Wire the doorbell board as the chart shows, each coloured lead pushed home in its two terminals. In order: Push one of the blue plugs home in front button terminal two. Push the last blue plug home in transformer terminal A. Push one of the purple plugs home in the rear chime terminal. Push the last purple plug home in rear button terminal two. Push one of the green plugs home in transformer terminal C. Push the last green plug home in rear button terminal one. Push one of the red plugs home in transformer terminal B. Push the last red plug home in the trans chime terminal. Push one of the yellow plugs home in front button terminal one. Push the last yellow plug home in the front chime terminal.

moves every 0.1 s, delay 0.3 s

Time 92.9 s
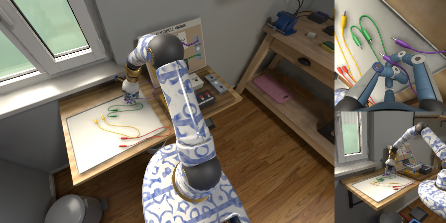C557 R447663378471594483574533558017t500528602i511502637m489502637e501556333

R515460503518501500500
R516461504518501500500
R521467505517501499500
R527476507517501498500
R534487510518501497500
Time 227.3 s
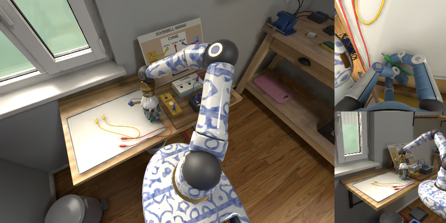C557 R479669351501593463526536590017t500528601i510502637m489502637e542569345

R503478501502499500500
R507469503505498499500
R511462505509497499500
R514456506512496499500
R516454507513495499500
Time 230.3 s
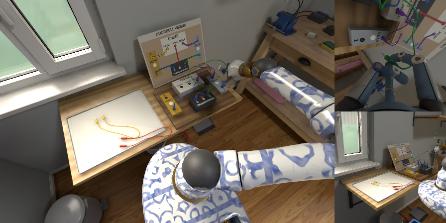C557 R578632399480564575481423561017t500528601i510502637m489502637e606584273

R504526501505497502500e505532497
R501517500503498501500e502516499
R500509501e500501503
Re500498501
hold
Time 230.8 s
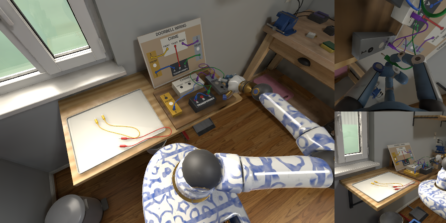C557 R581648401469551580482414547017t500528601i510502637m489502637e610602271

hold
hold
hold
R504499497499500501500
R508498494e500502492
R507501495500500501500e500500494
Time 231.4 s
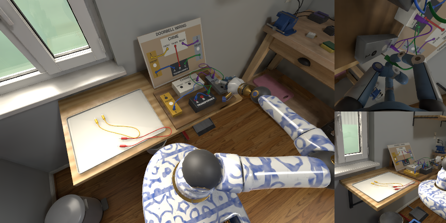C557 R582651401468550581482413546017t500528601i510502637m489502637e610603272

R503506498e500500498
R501508501e500499502
R501507501
R501504502
R501503504e500497504
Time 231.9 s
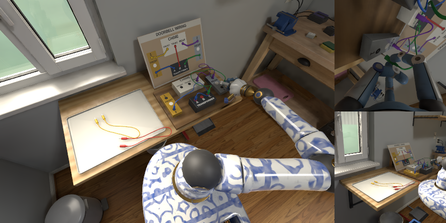C557 R584652399468550580483413547017t500528601i510502637m489502637e610604270

R501502504e499492507
R501502504e500496504
R500502502e500498503
R500502499e500497500
R500503498e499496500
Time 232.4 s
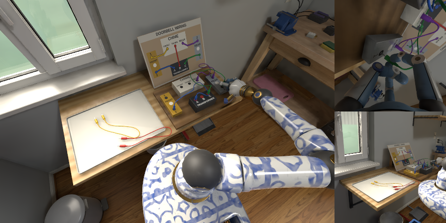C557 R585654401468550580483413547017t500528601i510502637m489502637e610602272

R500503498
R500504498
R500504498
R500504499e500497501
Re500495501
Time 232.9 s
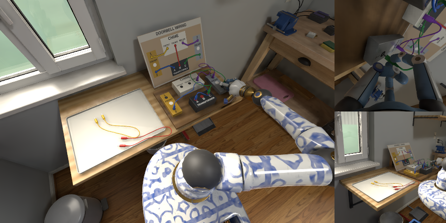C557 R585654401468550581483413547018t500528601i510503637m489503637e610601273

hold
R500500500
hold
hold
Rt500500501i508505498m492505498
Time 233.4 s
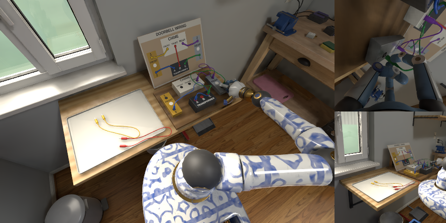C557 R585656400468550581483413547018t500528601i510503637m489503638e610601273

Rt500500499i508506499m492506499
Ri508506498m493507498
Ri515510505m486510505
Ri509506506m491506506
Rt500500501i503503505m497502505
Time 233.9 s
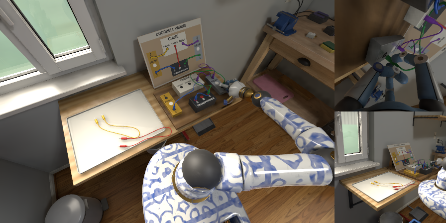C557 R585656400468550580483413547026t500528601i516507636m484507636e610601273

Ri499500504m501500504
Rt500500502i499500504m501500504
Ri501501504m499501504
Ri502501503m498501503
hold
